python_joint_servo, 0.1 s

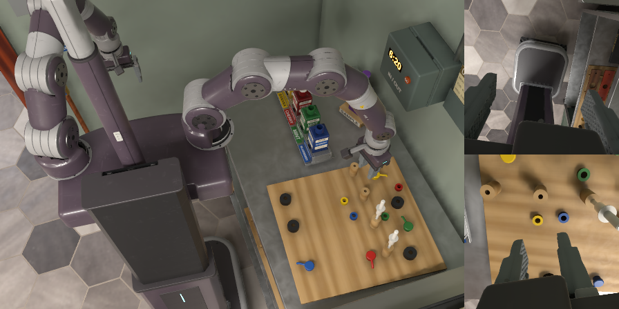R joints 101 50 30 71 2 30 -29, -21 -631 217, 1 0 -100, -96 -29 -1, 34. L joints -22 29 20 103 0 28 22, 410 47 336, 0 0 -100, 0 -100 0, 94. Torso joints 939. Base. Camera -714 -186 1511, 54 -4 -84, -19 -98 -8
right.servo_j([1.760, 0.874, 0.515, 1.232, 0.026, 0.526, -0.503])
right.gripper.move(0.034)
left.servo_j([-0.379, 0.503, 0.341, 1.803, 0.003, 0.496, 0.377])
left.gripper.move(0.094)
torso.move(0.939)
base.move(0.000, 0.000, 0.000)

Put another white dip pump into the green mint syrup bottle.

right.servo_j([1.870, 0.966, 0.455, 1.124, 0.010, 0.598, -0.598])
left.servo_j([-0.380, 0.503, 0.341, 1.802, 0.001, 0.496, 0.379])
